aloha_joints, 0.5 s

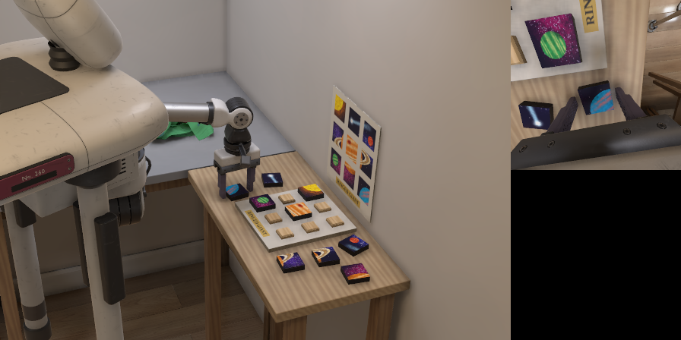R joints -70 91 97 98 90 83 76, 727 187 15, -1 1 -100, -97 25 1, 69. Torso joints 602. Camera -448 -1127 1126, 59 62 -51, 73 -68 2
[-1.215, 1.587, 1.696, 1.716, 1.576, 1.456, 1.325, 0.63, 0.602]

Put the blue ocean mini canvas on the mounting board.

[-1.215, 1.587, 1.695, 1.717, 1.576, 1.457, 1.325, 0.41, 0.602]
